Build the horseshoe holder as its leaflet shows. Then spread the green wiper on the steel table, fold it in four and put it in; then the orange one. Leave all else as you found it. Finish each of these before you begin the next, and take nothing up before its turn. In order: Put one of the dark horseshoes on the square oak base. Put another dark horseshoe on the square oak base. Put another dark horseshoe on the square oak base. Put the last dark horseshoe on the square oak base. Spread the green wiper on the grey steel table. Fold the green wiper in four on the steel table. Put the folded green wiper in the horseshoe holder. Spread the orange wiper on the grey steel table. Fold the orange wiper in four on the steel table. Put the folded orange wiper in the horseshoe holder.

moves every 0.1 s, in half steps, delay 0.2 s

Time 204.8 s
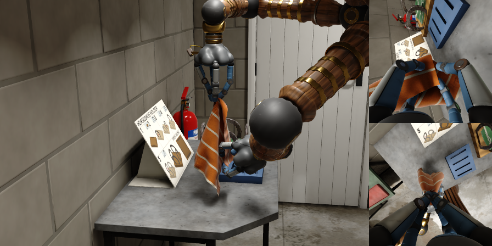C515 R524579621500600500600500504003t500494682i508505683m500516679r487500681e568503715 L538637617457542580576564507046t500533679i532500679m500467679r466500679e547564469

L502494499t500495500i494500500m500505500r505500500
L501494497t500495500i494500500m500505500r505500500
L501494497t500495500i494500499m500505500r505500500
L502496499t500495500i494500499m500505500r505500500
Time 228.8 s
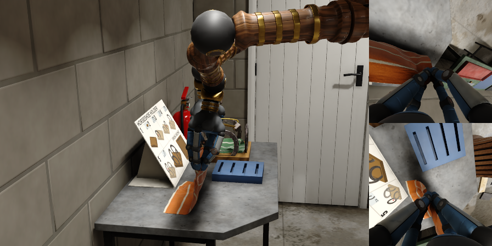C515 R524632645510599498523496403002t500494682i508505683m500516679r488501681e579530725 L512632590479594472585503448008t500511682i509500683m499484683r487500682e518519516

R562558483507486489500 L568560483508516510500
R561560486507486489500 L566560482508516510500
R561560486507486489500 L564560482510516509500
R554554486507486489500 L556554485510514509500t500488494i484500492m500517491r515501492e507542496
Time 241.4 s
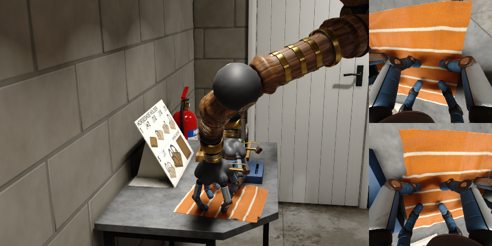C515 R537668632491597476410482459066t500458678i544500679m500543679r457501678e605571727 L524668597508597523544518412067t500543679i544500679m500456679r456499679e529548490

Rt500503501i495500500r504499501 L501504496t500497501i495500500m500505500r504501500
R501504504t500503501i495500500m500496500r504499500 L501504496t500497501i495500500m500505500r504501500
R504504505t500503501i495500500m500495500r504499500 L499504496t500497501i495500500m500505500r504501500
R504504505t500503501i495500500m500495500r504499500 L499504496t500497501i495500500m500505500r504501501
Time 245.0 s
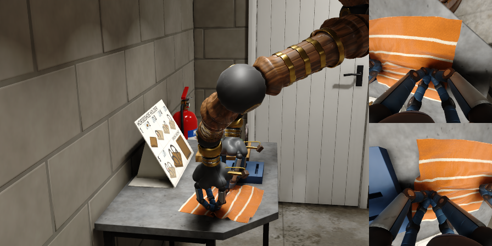C515 R539668638491597476411481459002t500487678i507498683m499509681r487502679e610569731 L522668591508597525544519412000t500507678i510498682m498491680r487500678e531547485

R493446498513498495500e449460494 L497446503487498505500
R486440496523496492500r509499495e420448481 L494440502477496508500
R480434496529496492500t500506497i485502492m501487492r510499494e407444468 L489436504472496510500
R471434495528498497500t500507496i483502491m501485491r512499493e414448466 L480434505475496515500
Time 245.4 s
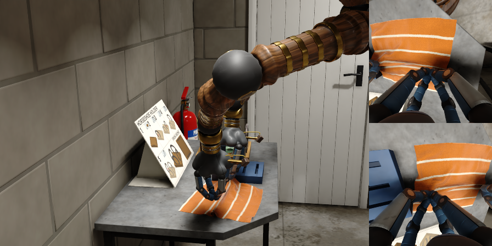C515 R538657638493598480410485458003t500486679i508498683m499509681r487501679e605563732 L521657592506598520544515412000t500507678i510498682m498491680r487500678e528539486

R461434496523496507500t500508495i481501490m501483490r514499492e431450471 L473436503483496518500t500495497i486501492m501510494r508500496
R449438498517494519500t500510495i479501489m501481489r515499491e454456484 L462440500494494525500t500499499i491501495m500505497r503501499
R439442502512494530500t500506498i485502493m501487493r510499495e473460494 L451442500504494530500i492501494r503501498
R434442504509494533500t500505497i486502493m501488493r509499495 L447444499507494533500t500498498m500506496
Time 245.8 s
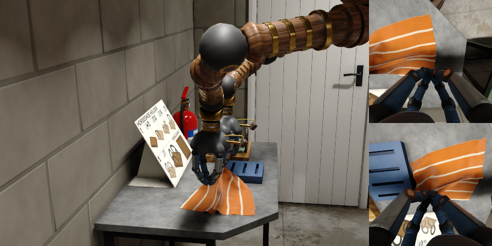C515 R531643638494600500411494454003t500487678i508498682m499509680r487501679e588551726 L516643592495600503546505411000t500507678i511498682m498491680r487500678e522525497

R432448504507494533500t500506496i485502492m501486492r510499494 L444448498507492533500i491500495
R427470504509494533500t500508496i482501491m501484492r513499493 L439466502508492531500
R427492504508492529500t500509495i481502490m502482490r514499492e485498486 L437488502508494531500m500505497r504500498e502510493
R442512503506494523500t500510495i479502489m502480489r516499491e487506486 L447512499507496525500e502522499
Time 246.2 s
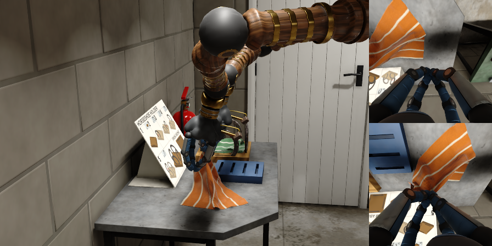C515 R516631639471595506417478449004t500486679i507498682m498510681r486501679e584544725 L504631592471596506548520415000t500509678i512498681m498490679r486501678e522517494

R461522503505496515500t500511494i477502488m502479488r518499490 L462522500505496515500i492500495
R481516500503498508500t500513493i475502486m501477486r520499488 L483516499503498508500t500498499
hold
Rt500511494i478502488m501480488r517499490
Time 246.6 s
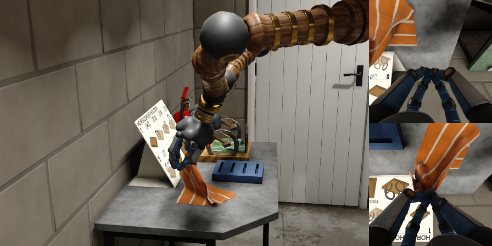C515 R502632640455589510424468444003t500487679i507498683m499509681r487501679e581544723 L491632592455589509547532418000t500509678i511498681m498490679r486501678e523521493

Rt500507496i484502492m501485492r511499494 Lm500505497
Rt500506497i486502493m502487493r510499495
Li492499496
Lt500498498
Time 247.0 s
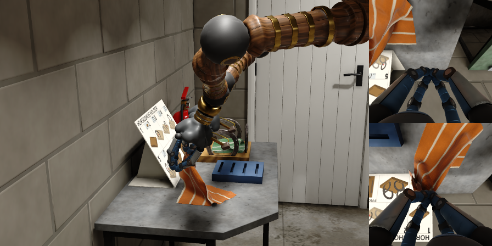C515 R501632640454588510424467444003t500487679i507498683m499509681r487501679e581545723 L490632592454588510546533418000t500509678i512498681m498490679r486501678e523522493

hold
hold
Lt500498499
L510500503503496497500t500503500i497500497m499500498r499500499
L516502505504492494500t500518502i514500500m499484501r486500501
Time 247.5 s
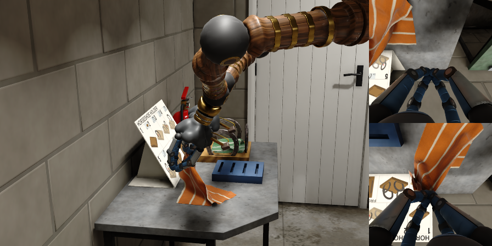C515 R501632640454588510424467444004t500486679i507498683m499510681r486500680e581545723 L490632592454588510546533418000t500509677i511498681m498490679r486501678e523522493

L518504504504492494500t500531502i531500500m500468501r473500501
L521504506506492492500t500530501i531500501m501468501r471500501
L523504507507490489500t500520499i525500499m501476500r480500500
L527504510507486489500i512501499m501489500
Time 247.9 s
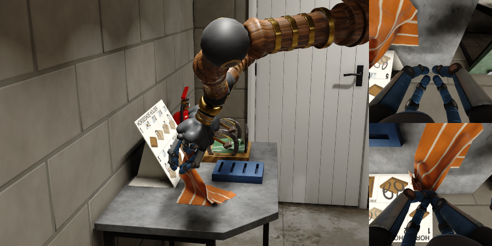C515 R501632640454588510424467444004t500486679i507498683m499510681r486500680e581545723 L493633593456589510551534421029t500526679i522498680m497477679r474501679e523524493

L531506511509486489500i505501499m501496500r497499500e501516504
L534506512508486487500e502516499
L533506510508484487500m501500500
L531506511510484486500t500499501
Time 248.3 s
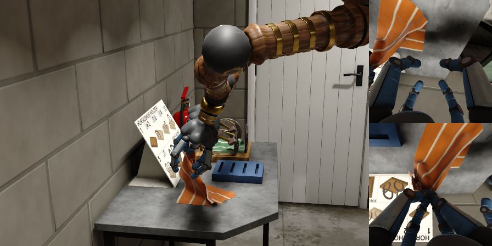C515 R501632640454588510424467444004t500486679i507498683m499510681r486500680e581545723 L499634595463592512561533428071t500546678i546499679m498455679r455501679e524527492

L531506511510486486500i500501500
L531506511508486487500i499501500m501500500r501500500
L533506510510484486500
L533506510510484486500
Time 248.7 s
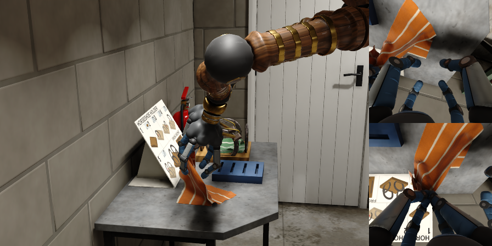C515 R501632640454588510424467444004t500486679i507498683m499510681r486500680e581545722 L506636598472595514573531438071t500545679i546499679m499455679r455500679e525533490

L533506510508486487500e506522494
L531506511509486489500e505518496
L531506511509486489500e508526493
L530506509508486487500e510528492
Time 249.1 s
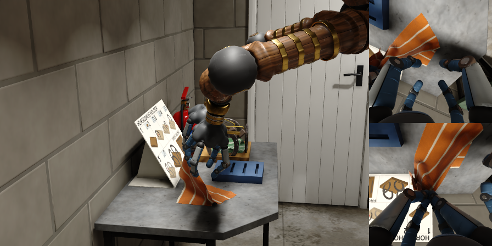C515 R501632640454588510424467444004t500486679i507498683m499510681r486500680e581545723 L513638600480596518582526450071t500545679i545500679m500455679r456500679e527538489

L523504507507488489500
L519504506506492492500
L518504504504494494500
L516502503504494494500
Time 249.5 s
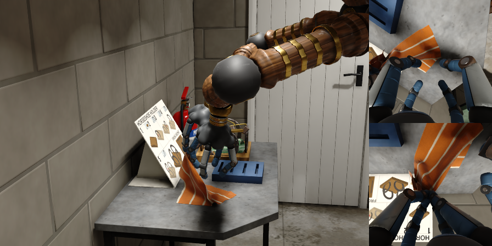C515 R501632640454588510424467444004t500486679i507498683m499510681r486500680e581545723 L519639603486597522589522460071t500545679i545500679m500455679r456500679e529544487

L511500502
hold
L502498499500500500500
hold
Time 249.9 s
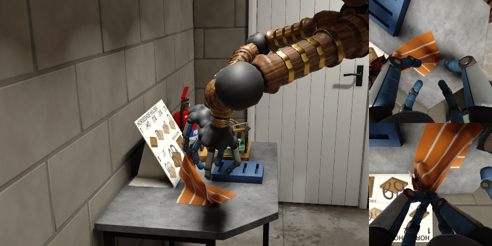C515 R501632640454588510424467444004t500486679i507498683m499510681r486500680e581545722 L522640604489596524592519465071t500545679i545500679m500455679r456500679e530546486

L501500502t500496500i497500500m500504500r503500500
L494510513508498504500t500494500i494500500m500506500r505500500
L483522525517498507500t500494500
L473534539525498511500t500498499i498500499m500502499r502500499
L469542546528498514500t500495498i493500498m500507498r507500498e531566492
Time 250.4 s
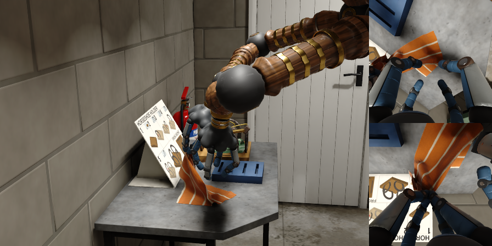C515 R501632640454588510424467444004t500486679i507498683m499510681r486500680e581545722 L520642606488595528592522466062t500540679i541500679m500459679r459500679e531548486

L475554538525498512500t500499500i498500500m500502500r502500500e531564498
L483564525518500509500t500498499i497500499m500503499r503500499
L494566513t500494498i492500497m500508497r507500497
L499560504t500501501i501500501m500499501r499500501
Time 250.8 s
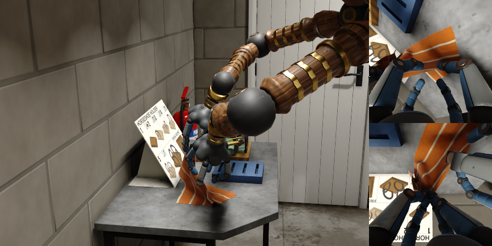C515 R501632640454588510424467444004t500486679i507498683m499510681r486500680e581545722 L514652615480588544590534472054t500537678i537500678m500463678r463500678e537561484

L502546499
L502532499i505500502m500495502
L502522499e503510508
L501514497e500504506
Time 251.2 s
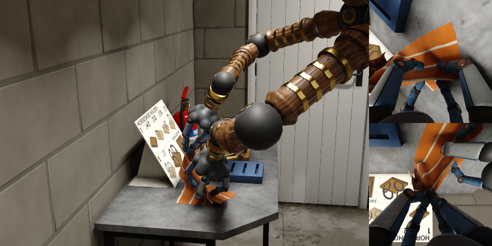C515 R501632640454588510424467444004t500486679i507498683m499510681r486500680e581545722 L513664617480587546589535473054t500537679i536500679m500463679r463500678e541570486

L502506499e499502504
Lt500501500e497500503
hold
hold
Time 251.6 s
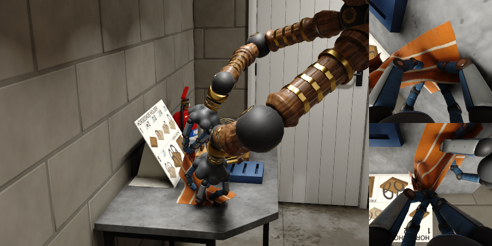C515 R501632640454588510424467444004t500486679i507498683m499510681r486500680e581545722 L513667616480587546589536473055t500536679i538500679m500462679r462500679e542571487

L502500499t500502501
Lt500503501
hold
Lr499500500
Lt500497501i495500500m500505500r505500500
L502500495
L504500494t500496500i495500500m500505500
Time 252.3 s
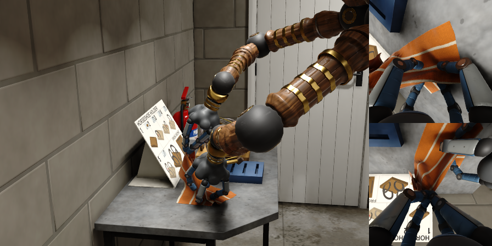C515 R501632640454588510424467444004t500486679i507498683m499510681r486500680e581545722 L513667617480587546589536473055t500537678i538500679m500462679r462500679e541571487

L504500494t500495500i495500500m500505500r505500500
Lt500495500i495500500m500505500r505500500
L503498497t500496500i495500500m500505500r505500500
L505498496t500495500i495500500m500506500r505500500
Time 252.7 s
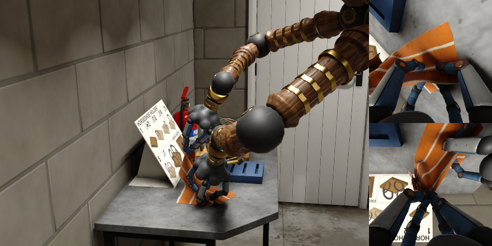C515 R501632640454588510424467444004t500486679i507498683m499510681r486500680e581545723 L514667616480587546589536473044t500532679i532500679m500468679r468500679e542572486

L504500494t500495500i495500500m500506500r505500500
Lt500495500i495500500m500506500r505500500
L503500497t500495500i494500500m500506500r506500500
L502502495t500495500i494500500m500506500r506500500
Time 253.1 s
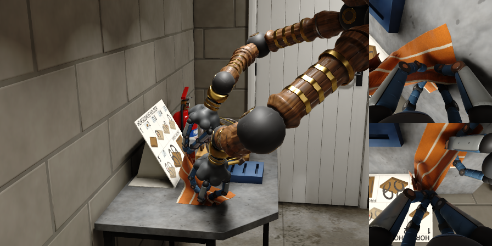C515 R501632640454588510424467444004t500486679i507498683m499510681r486500680e581545723 L514667615479587546589536473031t500525679i526500679m500474679r474500679e542572485

L502502495t500495500i494500500m500506500r506500500
L503500497t500495500i494500499m500506499r506500499
L505500496t500495500i494500499m500506499r506500499
L504502494t500495500i494500500m500506500r506500500
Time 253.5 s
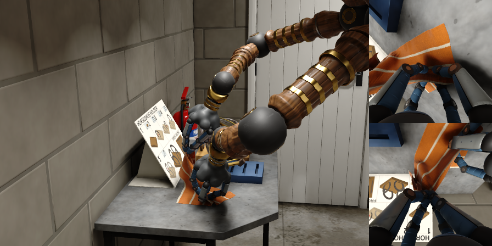C515 R501632640454588510424467444004t500486679i507498683m499510681r486500680e581545723 L514668614479587546589536473019t500519679i520500679m500481680r480500679e543572484

Lt500495500i495500500m500505500r505500500
L503500497t500495500i495500500m500506500r505500500
L503502497t500494499i493500499m501507499r507500499
L503502497t500493499i492499499m501509500r508501499
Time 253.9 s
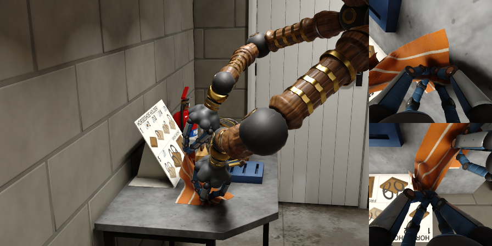C515 R501632640454588510424467444004t500486679i507498683m499510681r486500680e581545723 L515668613479587546589536473008t500514680i514500680m499486680r486500680e543572484

L503500497t500495498i490499500m501509500r504501498
Lt500492496i488499494m501513493r512502494
Lt500486492i480499487m501521487r520502489
Li480499487m502522487
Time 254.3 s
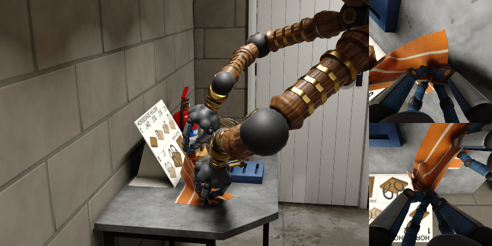C515 R501632640454588510424467444004t500486679i507498683m499510681r486500680e581545722 L515668613479586546589536473005t500512681i514501683m499487684r486498682e544572483

Lt500490495i486498492m502516492r515503493
Lr515503492
Lt500488494i484498491m502518491r517503491
Lt500487493i482498489m502520489r519503489
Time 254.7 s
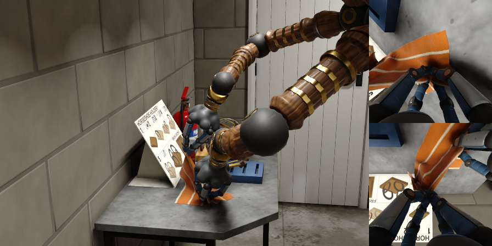C515 R501632640454588510424467444004t500486679i507498683m499509681r486500680e581545722 L515668613479587546589536473003t500511681i512502682m498489683r487497682e544572483

Lt500486492i480498488m502522488r521503488
Lt500485491i478498486m502523486r523503487
Lt500484491i476498486m502525485r524503486
Lt500483490i475498485m502526484r525503485
hold
Li476497486m502525486r524503486
L502492499t500489494i483497491m502517491r517503491
L502482495t500490495i485497492m502515492r515503492e492486501
L501470491499500503500e488476496
L499460490497502503500e485472494
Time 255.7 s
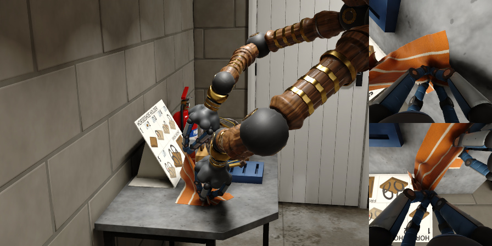C515 R501632640454588510424467444004t500486679i507498683m499509681r486500680e581545722 L515668613479587546589536473002t500511681i513502682m498489683r487497682e544572483

L493452486492506507500e478460497
L488444477487512511500i485498492e470442498
L482440472484516514500t500489494i484498491m502517491r516503491e464428500
L479438469482518517500e463422502
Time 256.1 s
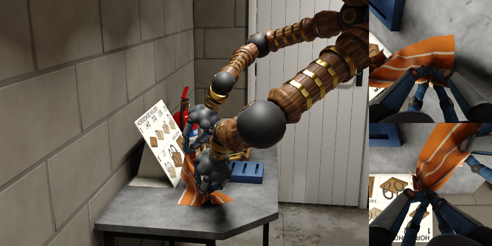C515 R501632640454588510424467444004t500486679i507498683m499510681r486500680e581545722 L514660610478587543588537470003t500511681i513502682m498489683r486497682e541566481

L476440468481520517500t500488493i482498490m502518490r518503490
L473446469479520518500t500486493i480498489m502520489r520503489
L470454474479520518500t500485492i479498487m502522487r522503488
L470464481476518517500t500484491i477498486m502524486r524503486
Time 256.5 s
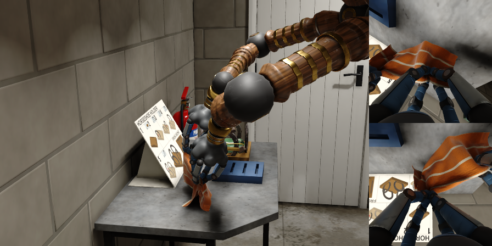C515 R501632640454588510424467444004t500486679i507498683m499510681r486500680e581545722 L509647603472589535577543453003t500511681i513502682m498489683r487497682e534549480

L467470484474516517500t500486492i479497488m502522488r522503488e467434541
L465472484474516517500t500487493i481497489m502520489r520503489e471436539
L464472483475518515500t500490495i485497492m502516492r515503492e478444539
L464472483475516515500e480448541
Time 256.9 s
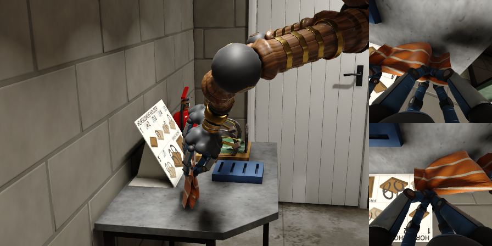C515 R501632640454588510424467444004t500486679i507498682m499509681r486500680e581545722 L501639598464590524564542435002t500511681i512503682m498489683r486497682e527534485

L470476485477514514500e483456537
L477482487483510512500r516503492e489470529
Rt500508496i484502492m501485491r512500493 L487488492490506508500t500489494i484498491m501518491e493480517
Rt500509495i482502491m502483490r514499492 Lt500488493i482498490m501520490r518504490
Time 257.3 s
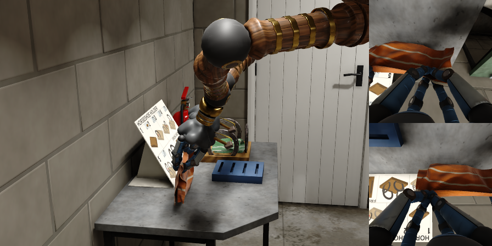C515 R501632640454588509424467444004t500486679i507498682m499510681r486500680e581545722 L493633594456589512550536421003t500510681i513502682m499488683r487497682e523522492

Rt500510494i480502489m501481489r516499491 Lt500487493i480498489m501522489r520504489
Rt500511494i478501488m502479488r517499490 Lt500486492i478498487m501524487r522504487
Rt500512493i475501486m502477486r520499488 Lt500484491i475498485m501526485r524504486
Rm502476486 Lt500483490i474498484m501527484r526504485
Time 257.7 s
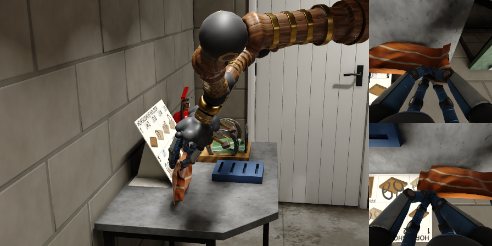C515 R501632640454588509424467444003t500487679i507499683m498509681r487501680e581545723 L491631593454588510546534418002t500510681i513502682m499488684r487496682e522520495

hold
hold
hold
hold
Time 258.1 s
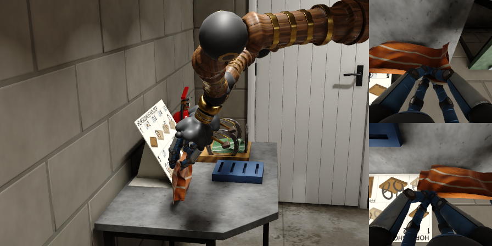C515 R501632640454588509424467444003t500487679i507499682m498509681r487501679e581545723 L491631593454588510546534418002t500510681i513503682m499489683r487496682e522520495

hold
hold
hold
hold
hold
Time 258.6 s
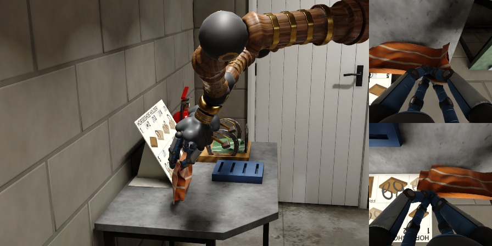C515 R501632640454588509424467444002t500487679i507499682m498509681r487501679e581545723 L491631593454588510546534418002t500510681i513503682m499489683r487496682e522520495

R505514502 L504516499
R510530499 L511532501
R528542495 L529544499499500498500
R547548490501500496500 L546550493499500496500e502538506
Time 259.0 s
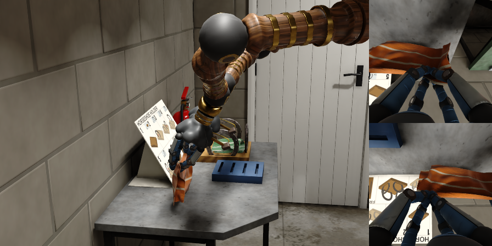C515 R501635639454588509424467444002t500487679i507498682m498509681r487501679e581546722 L491634594454588510546533418002t500510681i513503682m499489683r487496682e522521495

R563550487500500494500e514530497 L562552489500500494500e504540501
R568548488498502494500t500509495i481502490m502482490r514499492e516530499 L569550487500498494500e506542498
R569550487498502494500t500506497i486502493m502487493r510499495e516534499 L573550484498500494500t500487493i480497489m501521489r520503489e508544499
R569552485500500494500e518536496 L571552484498500494500t500490495i485497492m501516492r515503492e506546500
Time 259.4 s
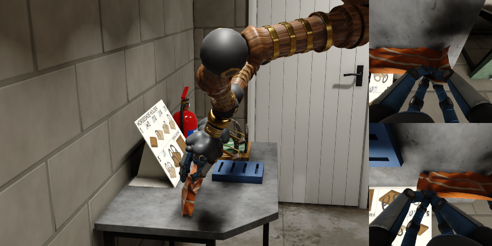C515 R512645637457590509423469444003t500487679i507498682m498509681r487501679e584553722 L501645592457590509547531418002t500510681i513503682m499489683r487497682e523529496

R563550487500500494500i486502493e517534494 L565550486500500494500e508544499
R561548488500500494500e515532495 L563550485498500494500e509542501
R561544486498500494500e515530495 L561546486498500494500m501517492e510540503
R559542486498500494500 L559542488498500494500e510538499
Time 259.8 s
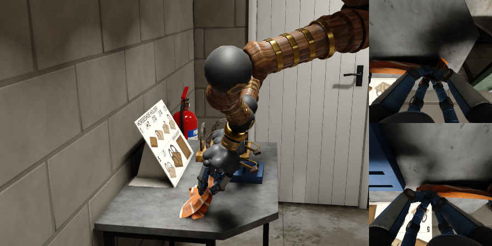C515 R526657634461592508422472444003t500486679i507498683m499509682r486501680e588560722 L516656589460591509549529418002t500510681i513503682m499489684r487497682e525539495

R554536490500500494500 L556536489498500494500e509532501
R547528490501500496500 L547530490500500494500e507524502
R537520492499500496500 L537522492r516503492
R528516495499500496500 L527516493499500498500
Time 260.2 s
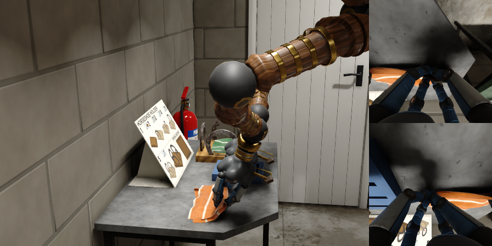C515 R539666632464593507421474445003t500486679i507498683m499509682r486501680e592567721 L529665586464593508550526417002t500511681i513503682m499489684r487497682e527547495

R516506497 L516508497
Rt500507496i485502492m502485492r511500493 L506502498499500498500t500489494
Rt500509495i483501491m502483491r513500492 Lt500488493i482497490m501519490r518503490
Rt500510495i481502490m502482490r515500491 Lt500487492i481498489m501521489r520503489
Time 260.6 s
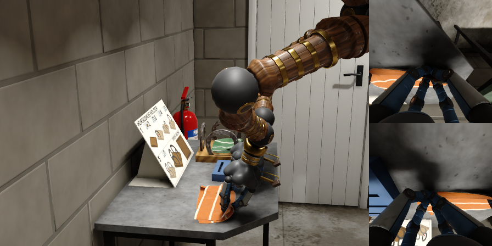C515 R544668630466594507421475445004t500486679i507499683m498509682r486500680e594569721 L533668586466594508550525417002t500511681i513502682m498489684r487497682e528551495

Rm502482490 Li480497489
Rt500500497i493502496m502494494r505499495 Lt500498496i492497493m501509494r508503493
R503500501t500478502i518501500m502518499r485499499 L503500497t500518499i515497497m502485498r485503498
R504498501t500476500i535501497m502533498r478500498 L507498496t500526499i528497499m502468496r478503497
R506496500t500477500i537501498m501533500r469500501 L509496497t500528500i533497499m501467498r470502500
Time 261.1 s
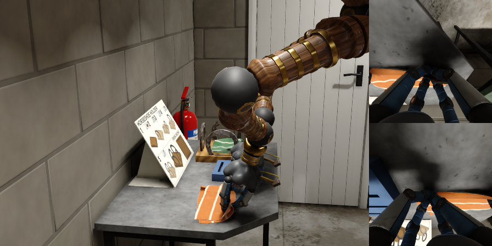C515 R544668630466594507420475445004t500486679i507499683m498509681r486500679e594569721 L534668586466594508550525417003t500511681i513503682m498489684r487497682e528551495

R510496499501500496500t500480499i529501497m500524499r478500501 L513496495499500496500t500519499i523500500m500475498r477500500
R512498498499500492500t500484500m500511499r488500501 L515498495499500492500t500519500i514500500m500489499
R512500498498500488500t500488500i510500499 L517500494498500488500t500515500i508501500
R510500499497500484500t500492501i506500500 L519500494497500484500t500512500i506501500
